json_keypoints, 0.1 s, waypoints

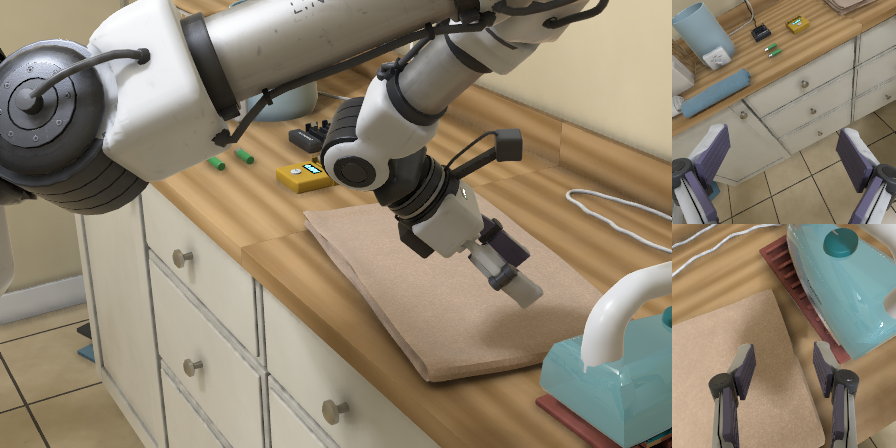R 398 -537 951, 30 -66 -69, -95 -29 -13, 56. L 618 344 1036, 48 -75 -45, -87 -35 -35, 96. Camera -529 -608 1428, 88 25 -42, 26 -96 -2
{"right": {"points": [362.1, -457.8, 1034.0, 433.8, -526.2, 956.4, 362.0, -548.1, 946.3]}, "left": {"points": [560.7, 433.9, 1089.6, 568.0, 323.4, 1015.4, 668.9, 363.7, 1056.1]}}

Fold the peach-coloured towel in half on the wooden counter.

{"right": {"points": [368.9, -466.1, 994.2, 435.6, -537.2, 915.2, 365.1, -556.7, 907.5]}, "left": {"points": [561.3, 434.1, 1089.2, 568.6, 323.5, 1015.2, 669.5, 363.8, 1055.9]}}
